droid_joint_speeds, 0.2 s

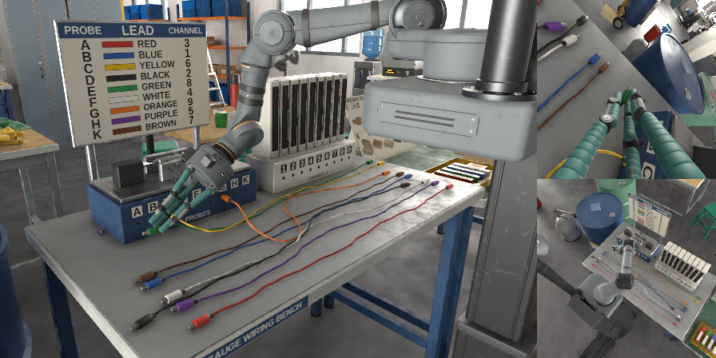R joints 27 -60 89 81 -45 -56 116, 523 364 79, 5 81 -59, 4 59 81, 18. Torso joints 979. Base. Camera -257 768 480, 69 -65 -33, -69 -73 0

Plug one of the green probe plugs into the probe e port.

[0.55, -0.88, -0.25, 0.75, 1.65, -0.27, -0.52, 1.00, 0.000, 0.000, 0.000, 0.00]
